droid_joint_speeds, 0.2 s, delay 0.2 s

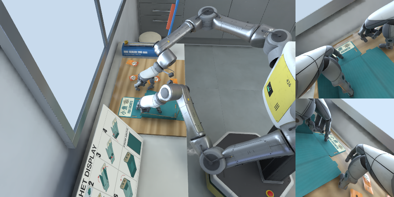R joints 74 58 -79 86 -119 34 -142, 739 -166 21, 20 8 -98, 90 39 21, 27, tips 15 21 122, 17 81 123, 7 47 80, -11 43 72. L joints 51 15 -42 96 21 -90 60, 700 -21 27, 0 -16 -99, -100 4 0, 74, tips 9 11 133, 17 -113 134, 7 -47 81, -11 -43 72. Torso joints 585. Base. Camera 623 670 932, 7 -64 -76, -100 -8 -3

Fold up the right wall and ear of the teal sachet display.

[-0.01, 0.04, 0.04, 0.01, 0.11, -0.09, -0.02, 0.74, 0.000, 0.000, 0.000, 0.000, 0.000, 0.000, 0.000, 0.000, 0.000, 0.000, 0.000, 0.000, 0.00, 0.00, 0.00, 0.01, 0.00, 0.00, 0.00, 0.32, 0.000, 0.000, 0.000, -0.003, 0.007, 0.002, 0.000, 0.000, 0.000, 0.000, 0.000, 0.000, 0.000, 0.000, 0.000, 0.00]
